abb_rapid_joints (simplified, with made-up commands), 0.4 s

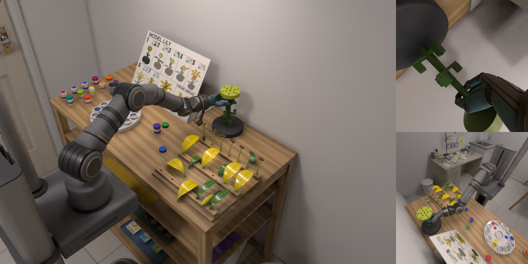R joints -16 63 -11 69 -131 47 64, 740 -28 148, 50 -87 0, 87 50 0, 0, tips 13 38 102, 18 44 101, 4 38 94. Torso joints 591. Base. Camera -242 -806 1022, 54 55 -64, 71 -70 0
MoveAbsJ [-16.3,63.0,-11.2,69.5,-131.0,47.2,64.2], v10, fine, tool0;
g_MoveTo 0.0;
Set_thumb [13.1,38.3,102.3];
Set_index [17.7,43.9,101.2];
Set_middle [4.0,37.7,94.0];
Set_torso [590.9];
Set_base [0.0,0.0,0.0];

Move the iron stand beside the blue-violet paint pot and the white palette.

MoveAbsJ [-16.3,62.7,-11.2,69.9,-131.1,47.4,64.4], v10, fine, tool0;
Set_thumb [15.7,48.7,97.7];
Set_index [16.9,30.7,93.0];
Set_middle [2.2,24.7,78.2];
Set_base [0.0,0.1,0.0];
